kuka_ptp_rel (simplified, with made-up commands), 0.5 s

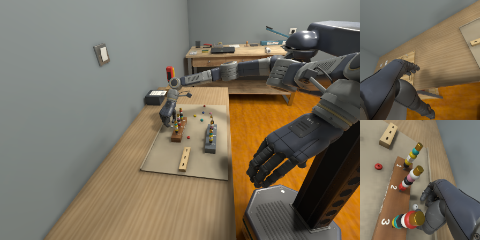R joints 42 76 -87 27 118 -66 -75, 640 -378 828, 0 1 -100, 65 76 0, 12, tips 18 28 107, 17 66 108, 6 44 74, -10 40 66, -21 39 59. L joints -49 97 61 117 -74 -98 -63, 443 229 1088, 0 0 -100, -100 0 0, 96, tips 15 12 123, 21 -106 124, 4 -106 125, -13 -107 122, -28 -104 102. Torso joints 543. Base. Camera 669 457 1402, -9 -83 -55, -98 15 -8

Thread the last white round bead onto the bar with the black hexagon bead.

R: PTP_REL {A1 -0.86, A2 -1.43, A3 0.63, A4 -1.88, A5 -0.32, A6 0.49, A7 -1.69}
R: GRIP(12.0)
